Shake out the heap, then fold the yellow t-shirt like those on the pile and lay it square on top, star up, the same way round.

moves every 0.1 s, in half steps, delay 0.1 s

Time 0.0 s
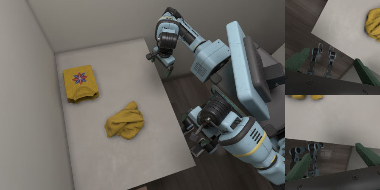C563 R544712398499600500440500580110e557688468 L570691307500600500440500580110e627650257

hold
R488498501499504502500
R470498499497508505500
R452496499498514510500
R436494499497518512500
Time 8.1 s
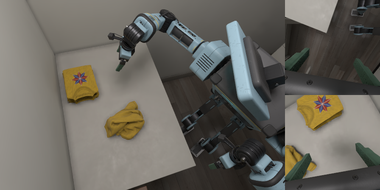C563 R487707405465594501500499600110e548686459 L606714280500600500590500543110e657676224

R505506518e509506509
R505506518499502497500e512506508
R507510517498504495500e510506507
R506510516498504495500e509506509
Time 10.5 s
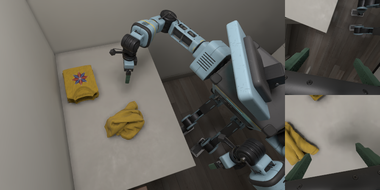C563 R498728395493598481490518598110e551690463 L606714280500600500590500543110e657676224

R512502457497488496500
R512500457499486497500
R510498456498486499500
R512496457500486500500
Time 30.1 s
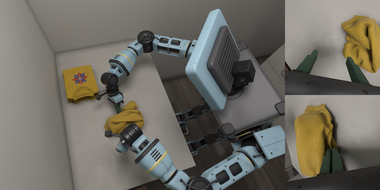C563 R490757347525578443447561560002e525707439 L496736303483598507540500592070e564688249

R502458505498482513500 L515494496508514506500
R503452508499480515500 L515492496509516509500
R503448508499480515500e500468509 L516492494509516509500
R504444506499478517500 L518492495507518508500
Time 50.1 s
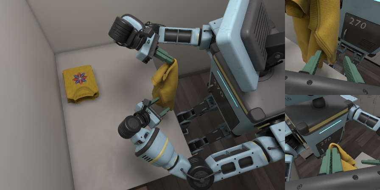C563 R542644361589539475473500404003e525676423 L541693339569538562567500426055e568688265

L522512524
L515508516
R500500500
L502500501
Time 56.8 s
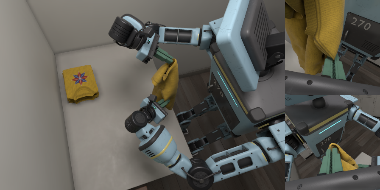C563 R543644361589539475473500404003e525676423 L547696344569538562567500426003e569691264

R486498496503510504500 L492484479497488501500
R481496493504516506500 L490476469495482502500
R478496494506520507500 L489470462494478504500
R476496495505522509500 L487466458496476505500
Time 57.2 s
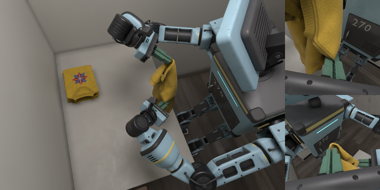C563 R540644360586542469466500406003e525674424 L545693340563540567573499432003e571690259

R474496494505522509500 L485464457494474504500
R472494493505522509500 L484462459494474504500e520472448
R472496493505522509500 L483460461494474504500
R472496493505522509500 L484460464494474504500
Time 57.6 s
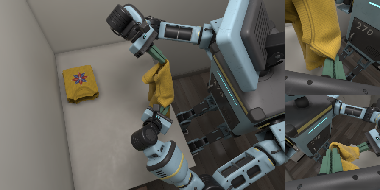C563 R534643359576548457451501413003e525671427 L542685331547545576585499447003e575685247

R472494493506522510500 L483460465494474504500
R472496493506522510500 L481458465494474504500
R474496494505522509500e503478517 L481458466494474504500
R473496496506522507500 L481456471492474503500
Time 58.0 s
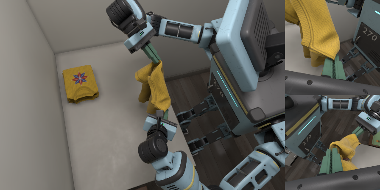C563 R528642357565555448437501423003e526667430 L538676323530550581594499466003e580679238

R473496496506522507500 L480456473490474502500
R472496493508524506500 L480456473490474502500
R472496493508524506500 L480454473488476501500
R472496493508522506500 L480452473487476500500e508448488
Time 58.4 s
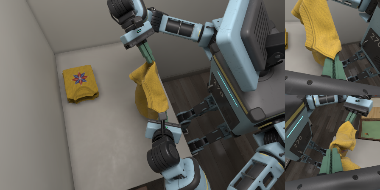C563 R522641356552561440424501435003e526663433 L533666316513556582599499485003e583671233

R472496493509522504500 L481452475487476500500e507446490
R472496493509522504500 L481450475487476500500e508448493
R474496494508522506500 L481452475487476498500
R473494496508522506500 L482448478487476498500
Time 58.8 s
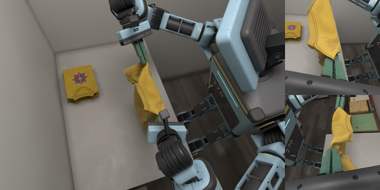C563 R516640354539567437414502448003e527659433 L529656311498565576600498503003e584660231

R473498496509522504500 L482448478487476500500
R476496495506520505500 L482450482488478501500
R480496495505518504500 L485458486491480500500
R484498497505514503500 L488468488492486498500
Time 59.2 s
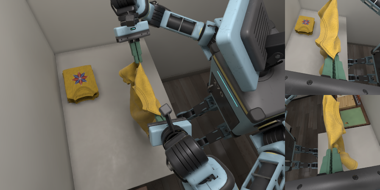C563 R510639353526572436407501463002e527655433 L525644306486571569598499521003e585649232

R488498497504510502500 L493476492494490499500
R494500499502506501500 L495486497497494501500
R498500499 L498496499
hold
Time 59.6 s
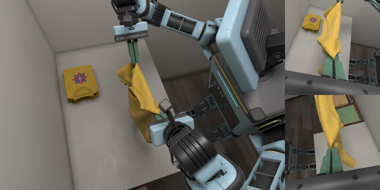C563 R508639352520574436404500471002e527654433 L523639304480574564596500529003e585644234

hold
hold
hold
hold
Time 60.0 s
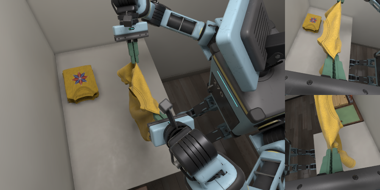C563 R508639352520574436404500471002e527654433 L523639304480574564596500529003e585644234

hold
hold
hold
hold
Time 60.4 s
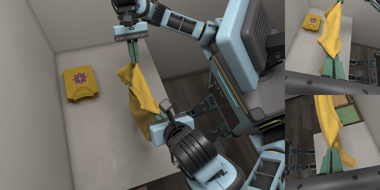C563 R508639352520574436404500471002e527654433 L523639304480574564596500529003e585644234

hold
hold
hold
hold
hold
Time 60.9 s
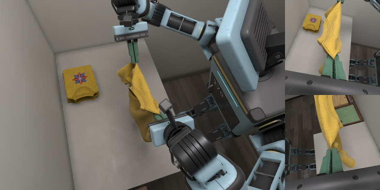C563 R508639352520574436404500471002e527654433 L523639304480574564596500529003e585644234

hold
hold
hold
hold
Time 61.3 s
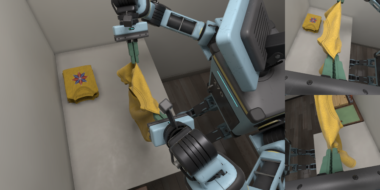C563 R508639352520574436404500471002e527654433 L523639304480574564596500529003e585644234

hold
R470462497 L473460487
R447430495 L452428475e478444547
R462448495 L466448484
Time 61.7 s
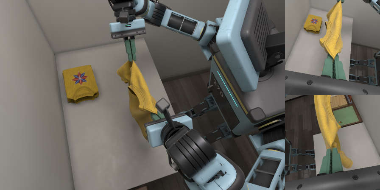C563 R504633352520574436404500470002e527651430 L519633302480574564596500529003e583642236

R492490498 L493492497
R529532509 L529532509
R558562519e504558566 L558562517
R572578521e513566579 L570580520
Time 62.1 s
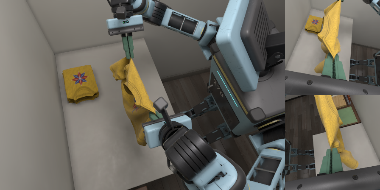C563 R505634352519574436404500471002e527648428 L520634302480574564596500530003e583639238

R574578522 L572580521
R550552515 L549552514
hold
R478480494 L478480494
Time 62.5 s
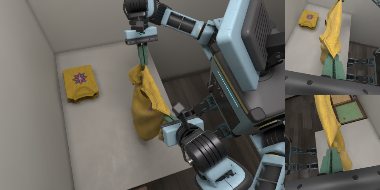C563 R517647356519574436404500471002e530660443 L533647306480574564595501530003e590650227

R448450484 L450450485
R434434480 L436432481e467448546
R432430481 L434430480
R433430482 L436430481
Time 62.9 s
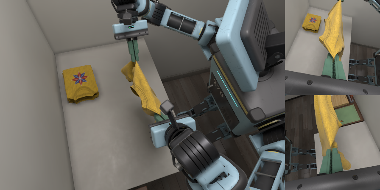C563 R506636353521574436405501470002e527653434 L521636302481574564596500529003e586644233

R451450486 L451448486
R478480494 L479478492
R514516504 L514516504
R549546514e499550557 L546548515
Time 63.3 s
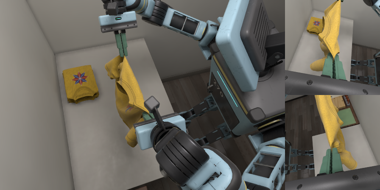C563 R498628350520574436404500471002e527643422 L514628300481574564596500529003e580635243

R566566520e506564576 L564568519
R572570521 L570572520
R572572521 L570572520
R552554516 L550554515e530530465
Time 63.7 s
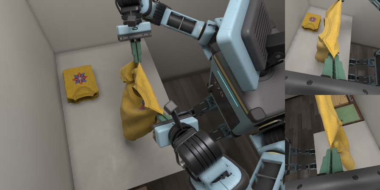C563 R512643355519574436404500471002e528655437 L528643304480574564595501530003e587646231

R523522508 L523522507
R486486498 L488486497
R453454487 L454454485
R434436480 L436434481
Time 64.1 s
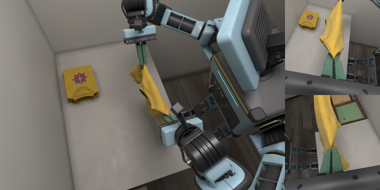C563 R514644356520574436404500471002e529660441 L530645305480574564596500530003e590649228

R432434479 L434432480
R434432480 L434430480
R447442486 L448442484
R472470493 L474472494
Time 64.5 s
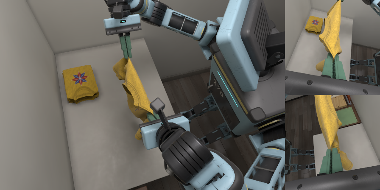C563 R500630351521574436405501470002e527647426 L515630300481574564596500529003e582639239

R505508503 L505508503
R541540511e499542553 L541540513e525530457
R565560517 L564562519
R574566522 L572568521
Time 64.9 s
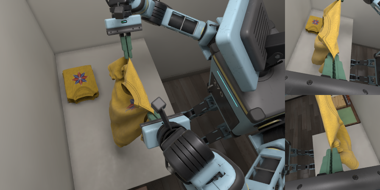C563 R504634352519574436404500471002e527647427 L519634302480575564596500530003e583639239

R569556522 L568556519
R558526519 L558526517
R549492514 L548494516e521494483
R545478513 L544478514
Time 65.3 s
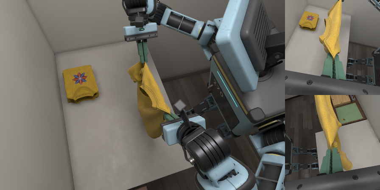C563 R517642356519574436404500471002e529658441 L533642306480574564595500530003e590648228

R539478512 L541480513
R523488507 L523490507
L506496501
hold
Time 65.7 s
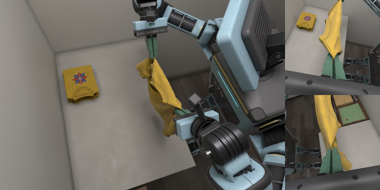C563 R525639358520574436404500471002e530656443 L540639308480574564596500530003e592645227

hold
hold
hold
hold
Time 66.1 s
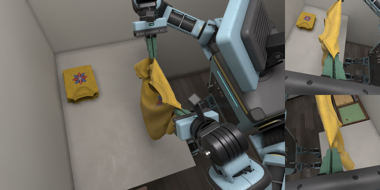C563 R524639358520574436404500471002e530656443 L540639308480574564596500529003e592645227

hold
hold
hold
hold
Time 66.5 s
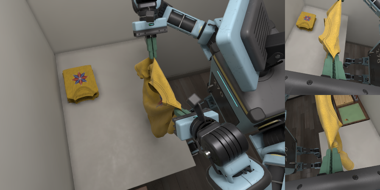C563 R524639358520574436404500471002e530656443 L540639308480574564596500529003e592645227

hold
hold
hold
hold
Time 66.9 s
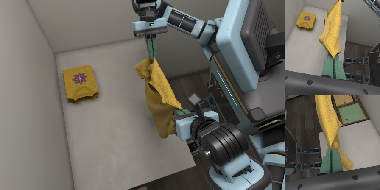C563 R524639358520574436404500471002e530656443 L540639308480574564596500529003e592645227

hold
hold
hold
hold
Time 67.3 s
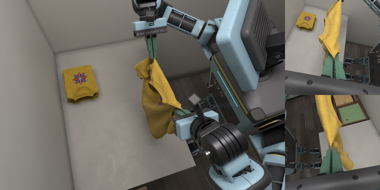C563 R524639358520574436404500471002e530656443 L540639308480574564596500529003e592645227

hold
hold
hold
hold
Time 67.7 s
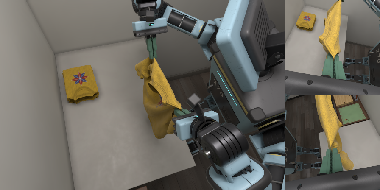C563 R524639358520574436404500471002e530656443 L540639308480574564596500529003e592645227

hold
hold
hold
hold
